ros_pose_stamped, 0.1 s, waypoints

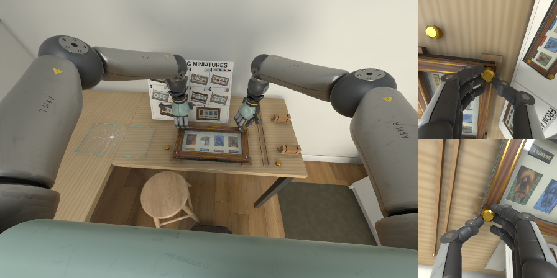R 648 -135 55, -2 4 -100, -40 91 5, 14, tips 0 -15 144, 23 14 146, 0 17 147, -23 11 144. L 638 166 56, -4 -1 -100, 100 3 -4, 13, tips 0 16 144, 23 -14 147, 0 -15 146, -23 -12 145. Base. Head 4 54. Camera 130 5 655, 58 4 -82, 7 -100 0
right_pose: {position: {x: 0.6477, y: -0.1352, z: 0.0546}, orientation: {x: 0.205, y: -0.978, z: -0.022, w: 0.005}}
right_gripper: {position: 0.0141}
right_thumb: {thumb_x: 0.0000, thumb_y: -0.0149, thumb_z: 0.1439}
right_index: {index_x: 0.0230, index_y: 0.0142, index_z: 0.1456}
right_middle: {middle_x: 0.0000, middle_y: 0.0169, middle_z: 0.1472}
right_ring: {ring_x: -0.0230, ring_y: 0.0109, ring_z: 0.1445}
left_pose: {position: {x: 0.6382, y: 0.1660, z: 0.0560}, orientation: {x: -0.698, y: -0.716, z: 0.016, w: 0.010}}
left_gripper: {position: 0.0134}
left_thumb: {thumb_x: 0.0000, thumb_y: 0.0160, thumb_z: 0.1441}
left_index: {index_x: 0.0230, index_y: -0.0143, index_z: 0.1465}
left_middle: {middle_x: 0.0000, middle_y: -0.0151, middle_z: 0.1462}
left_ring: {ring_x: -0.0230, ring_y: -0.0116, ring_z: 0.1450}
base: {forward: 0.0000, left: 0.0000, turn_left: 0.000}
head: {pan: 0.070, tilt: 0.951}

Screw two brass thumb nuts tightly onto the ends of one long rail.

right_pose: {position: {x: 0.6465, y: -0.1421, z: 0.0557}, orientation: {x: -0.240, y: -0.971, z: -0.019, w: 0.000}}
right_gripper: {position: 0.0001}
right_thumb: {thumb_x: 0.0000, thumb_y: -0.0079, thumb_z: 0.1408}
right_index: {index_x: 0.0230, index_y: 0.0101, index_z: 0.1445}
right_middle: {middle_x: 0.0000, middle_y: 0.0065, middle_z: 0.1437}
right_ring: {ring_x: -0.0230, ring_y: 0.0106, ring_z: 0.1444}
left_pose: {position: {x: 0.6287, y: 0.1683, z: 0.0564}, orientation: {x: -0.939, y: -0.345, z: 0.008, w: 0.014}}
left_gripper: {position: 0.0012}
left_thumb: {thumb_x: 0.0000, thumb_y: 0.0061, thumb_z: 0.1411}
left_index: {index_x: 0.0230, index_y: -0.0074, index_z: 0.1445}
left_middle: {middle_x: 0.0000, middle_y: -0.0106, middle_z: 0.1446}
left_ring: {ring_x: -0.0230, ring_y: -0.0113, ring_z: 0.1450}
base: {forward: 0.0002, left: -0.0002, turn_left: 0.000}
head: {pan: 0.052, tilt: 0.944}
